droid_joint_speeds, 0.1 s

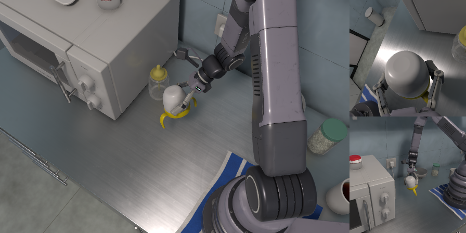R joints -13 49 124 69 49 34, 278 208 144, -35 65 -68, 93 17 -31, 67. Camera -160 180 874, 47 2 -88, 10 -100 2

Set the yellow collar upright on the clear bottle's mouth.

[0.00, -0.14, -0.40, 0.33, 0.26, -0.25, 0.34]
